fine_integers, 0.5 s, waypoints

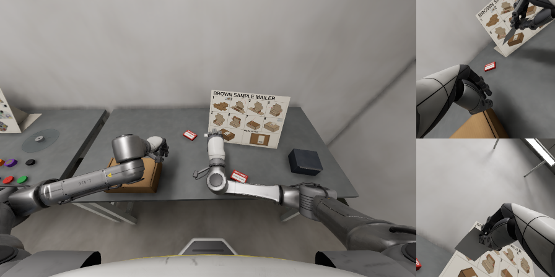R 590 -20 196, 88 0 -47, 47 0 88, 0, tips 17 43 134, 25 56 135, 7 56 136, -12 50 131. L 501 204 153, 0 0 -100, -98 21 0, 8, tips 17 -39 134, 25 -63 136, 6 -63 135, -11 -64 131. Base. Head 0 50. Camera 134 -2 722, 64 0 -77, 0 -100 0
58995,-2049,19584,15602,15586,9365,0,1740,4350,13391,2530,5575,13520,654,5551,13582,-1157,4968,13083,50087,20428,15339,19748,-24424,-39,815,1656,-3858,13435,2511,-6299,13578,649,-6287,13544,-1092,-6362,13099,0,0,0,1,8716

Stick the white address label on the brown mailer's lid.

58951,-1892,19614,15589,15580,9341,0,1245,5364,12960,2399,4972,13290,567,5129,13343,-1157,5029,13077,50048,20577,15327,19747,-24423,-28,836,1614,-3856,13433,2523,-6342,13511,648,-6305,13552,-1089,-6356,13101,-4955,11162,-3,-4,8712
